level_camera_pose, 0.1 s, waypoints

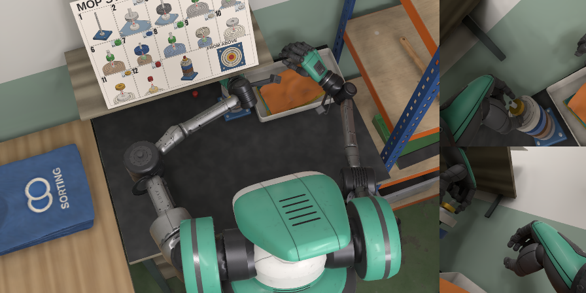R 146 1575 1011, -78 34 53, -24 -94 24, 20, tips 15 29 124, 21 64 125, 4 65 125, -12 64 122, -28 67 109. L -20 1539 911, -7 98 21, 34 22 -91, 24, tips 15 -19 124, 16 -72 126, 7 -44 69, -10 -41 63, -22 -41 56. Base. Camera 1709, -4 91 41, 100 4 0
R537894503422534553476406524020t500500500i500500500m500500500r500500500l500500500 L495885478493598521534522409024t500500500i500500500m500500500r500500500l500500500 B500500500

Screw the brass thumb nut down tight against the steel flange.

R536894503423535553475407525020 L495885478493598521534522409004t502489498i500511498m500500499l501500499
